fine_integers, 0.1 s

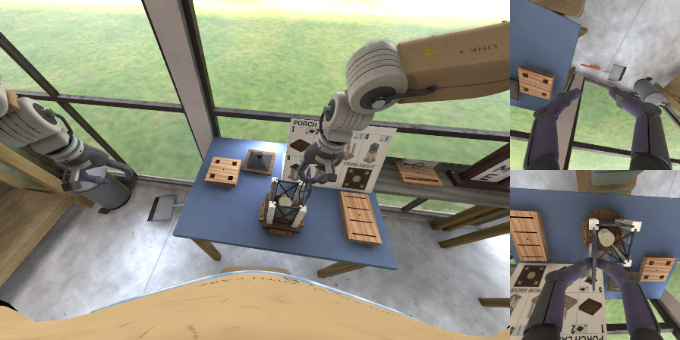R 376 -154 284, 1 4 -100, 11 99 4, 0, tips 0 -8 145, 0 6 146. L 359 420 292, 16 5 -99, -31 95 0, 42, tips 0 30 146, 0 -29 147. Base. Camera 90 4 710, 60 1 -80, 3 -100 0
37563,-15401,28352,1785,31288,697,0,0,-850,14540,0,615,14637,35864,42048,29225,-4681,29359,346,4200,0,2973,14600,0,-2887,14664,0,0,0

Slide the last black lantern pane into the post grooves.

37610,-15380,23735,1778,31216,825,0,0,614,13797,0,-1590,13398,35859,42075,29207,-4682,29358,340,4198,0,2980,14598,0,-2897,14658,-6,7,4
